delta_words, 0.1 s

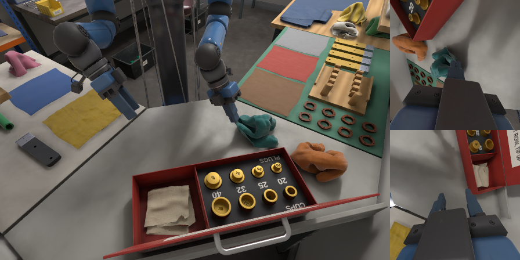R -190 426 429, 50 82 -27, 12 -38 -92, 50. L 125 527 490, 42 85 -32, -69 53 49, 0. Base. Camera 625, -1 77 64, 100 2 0

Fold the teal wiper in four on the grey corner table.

R right 0 L left 9 up 34 near 7 tipnear 1 cw 7 tipright 1 open 1 B500500500
